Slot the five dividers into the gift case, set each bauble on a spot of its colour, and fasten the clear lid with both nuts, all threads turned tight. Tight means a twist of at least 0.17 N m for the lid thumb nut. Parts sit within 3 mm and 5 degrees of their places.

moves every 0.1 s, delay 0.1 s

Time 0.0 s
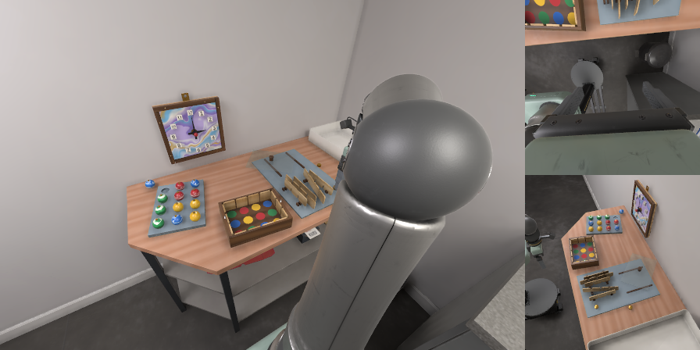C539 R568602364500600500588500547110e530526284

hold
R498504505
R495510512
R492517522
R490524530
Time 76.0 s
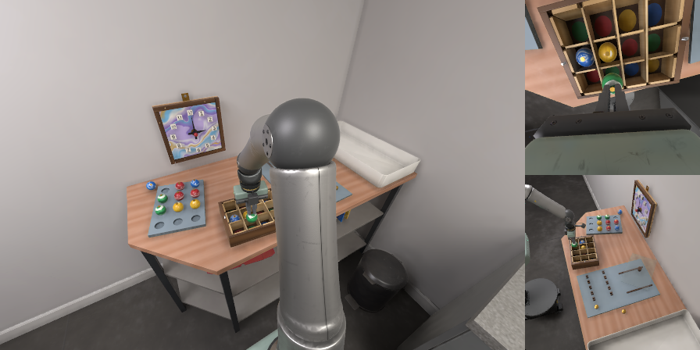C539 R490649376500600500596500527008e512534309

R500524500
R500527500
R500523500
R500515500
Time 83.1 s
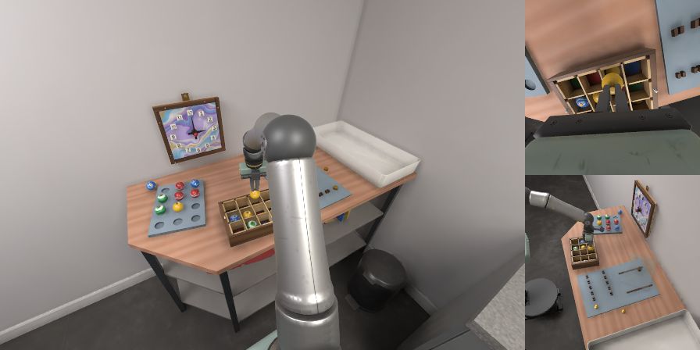C539 R493648407500600500598500519009e511547330

hold
hold
R500508500
R500517500
R500524500
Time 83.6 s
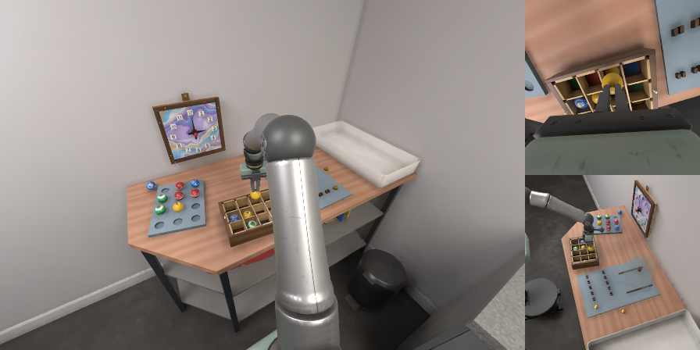C539 R493651407500600500598500519009e511549331

R500527500
R500523500
R500516500
R500508500
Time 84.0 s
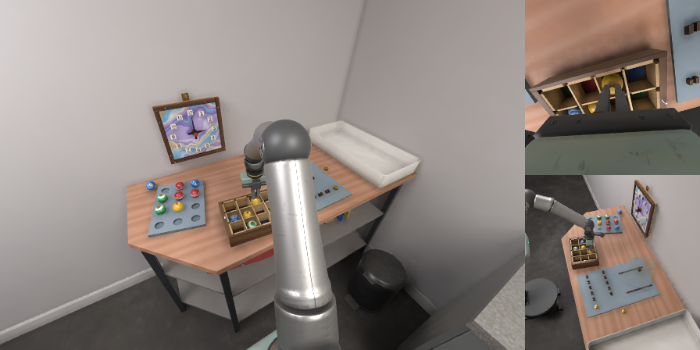C539 R493662407500600500598500519009e510552335

R500502500500500501510
hold
R500500500500500500500
R500500500
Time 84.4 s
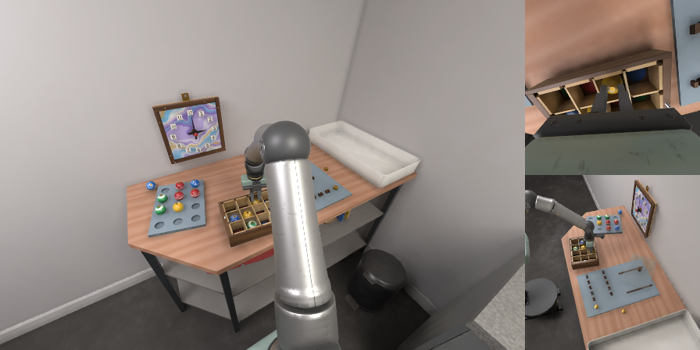C539 R493662407500600500598500519019e511552335

hold
hold
R499492500
R497485500
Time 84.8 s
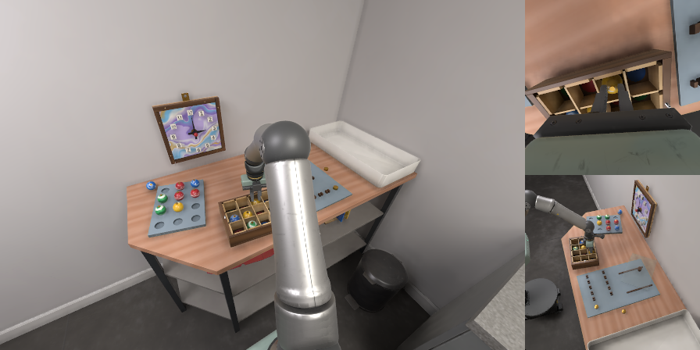C539 R492660407500600500598500519019e511552334

R488483499500498500500
R476486499500496500500
R463490498500494500500
R454493498500492500500
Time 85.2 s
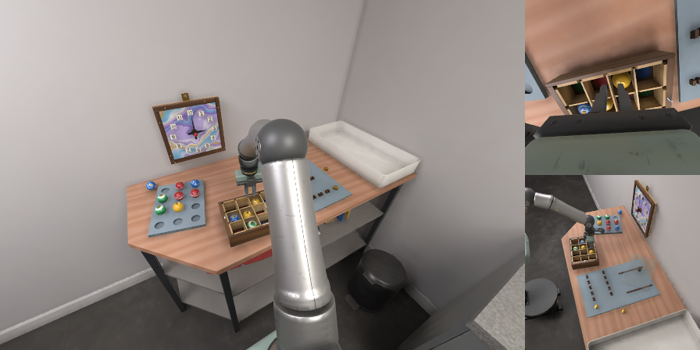C539 R483655407500600500597500524019e507551332

R450497497500491500500
R449499497500491500500
R449500497500492500500
R449500498500492500500
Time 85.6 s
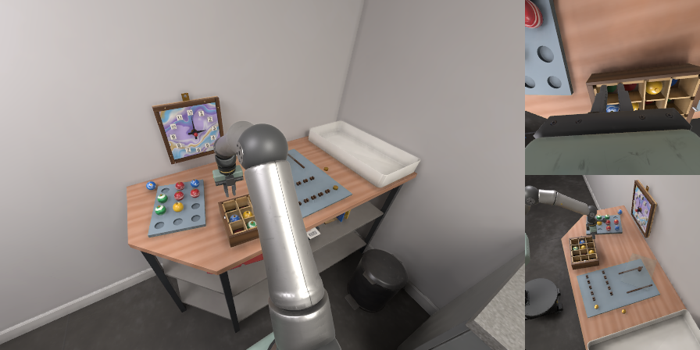C539 R460654406500600500593500537019e497555334

R450500498500491500500
R450501497500491500500
R449501497500492500500
R449500497500492500500
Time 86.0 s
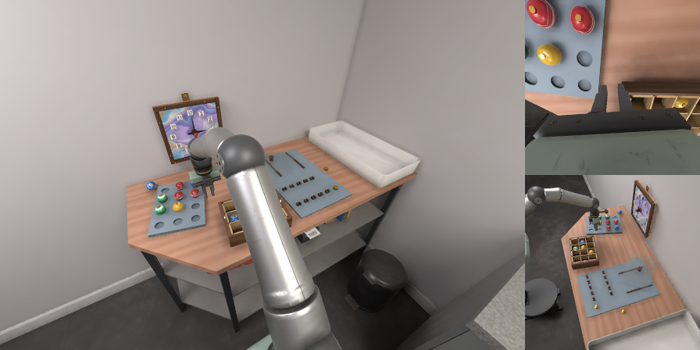C539 R435654405500600500586500550019e486562336

R449500497500492501500
R450501498500492501500
R453503498500492500500
R458505498501492500500
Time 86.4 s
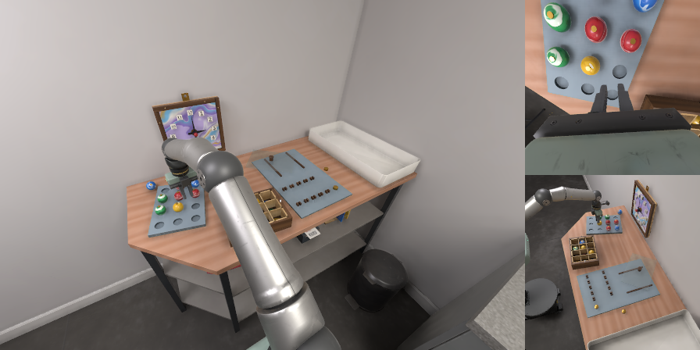C539 R416655404500600499580500559019e473574338

R470507498501495500500
R482508499500497500500
R492509500
R497509500
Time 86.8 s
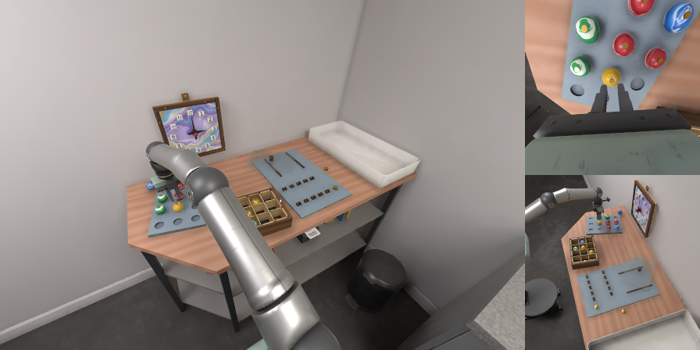C539 R407658403501600500577500564019e467583338

R500506500
hold
hold
hold
hold
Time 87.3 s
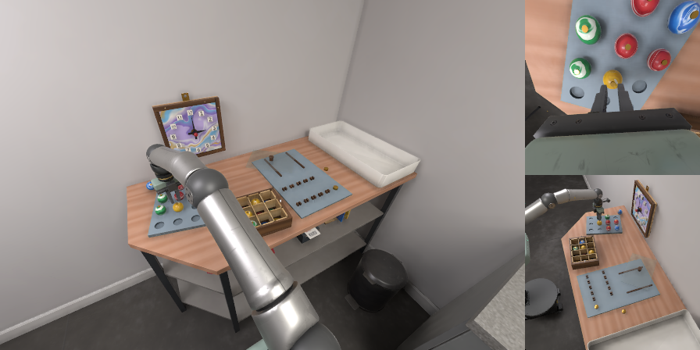C539 R407659403500600500577500564019e467583338

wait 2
R500505501
R500510501
R500512501
R499509501
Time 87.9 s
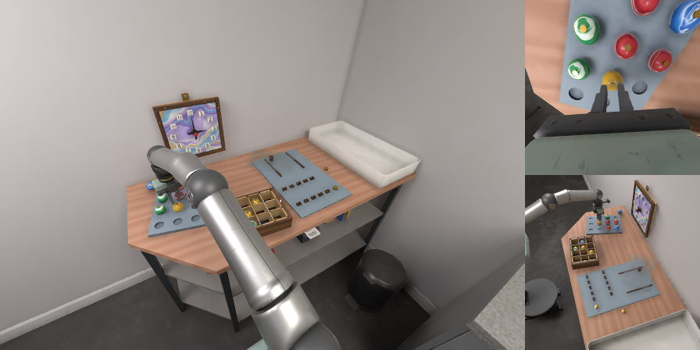C539 R407662404500600500577500564019e467585339

R499505500
R500502500
hold
R500500500500500500489
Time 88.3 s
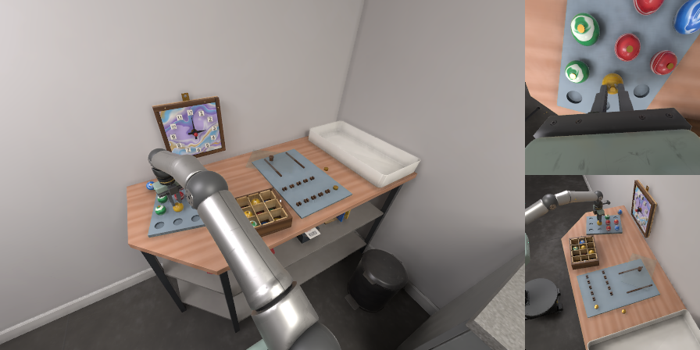C539 R407664404500600500577500564019e466586339

hold
hold
hold
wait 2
R501489500
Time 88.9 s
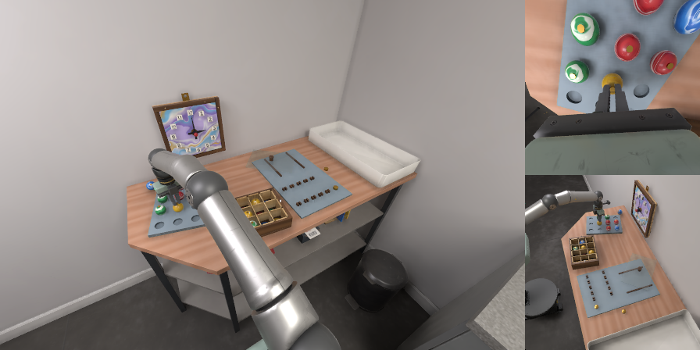C539 R407664404500600500577500564009e466586339

R502477500
R508467499500501501500
R516463498500503500500
R529466496500505500500
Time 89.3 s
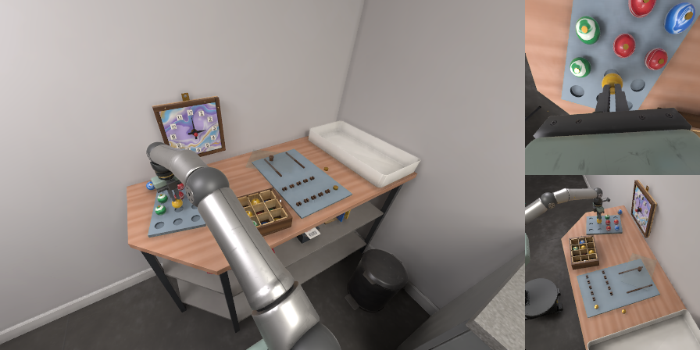C539 R409654403500600500578500563009e470577337

R539475494500507500500e531458492
R548485493500508500500
R551493492500509500500
R552497491499509500500
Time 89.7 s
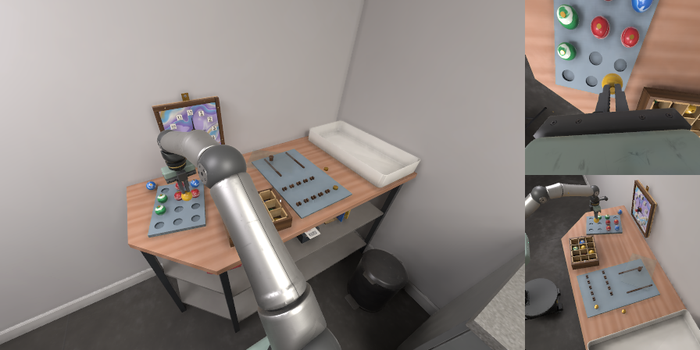C539 R427644401500600500584500554009e484559332

R553499492499509500500
R553500492500510499500
R553500492500509499500
R553500492500509500500
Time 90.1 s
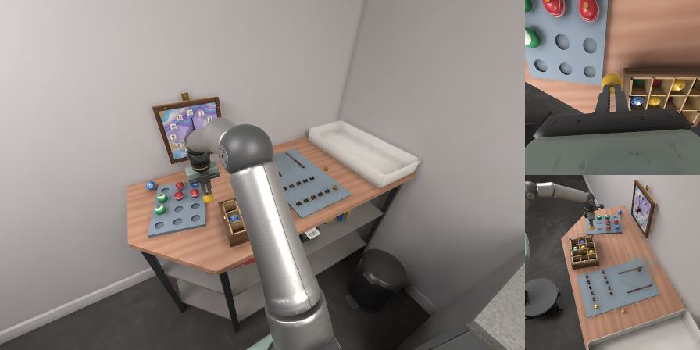C539 R450644397500600500591500541009e496548326

R554500492500509500500
R553499492500509500500
R553499492499509500500
R553500492499509500500
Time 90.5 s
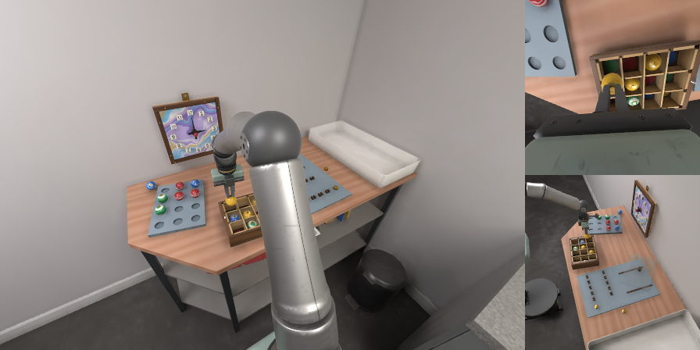C539 R477644393499600500596501527009e507540319

R552500492500509499500
R553500492500509499500
R552501492500509500500
R551504492500509500500
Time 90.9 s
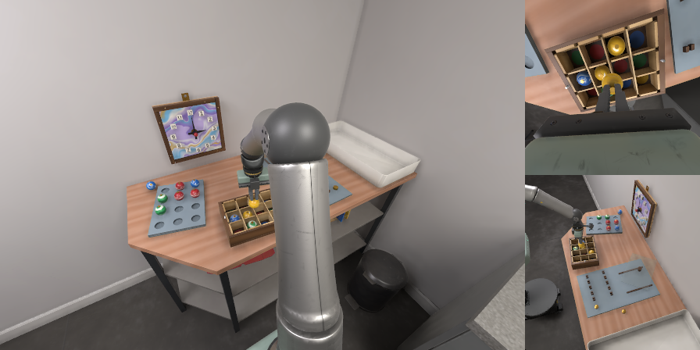C539 R501644389500600500599500513009e515536314

R546507493500508500500
R533509495499506500500
R519510498499504499500
R507507499
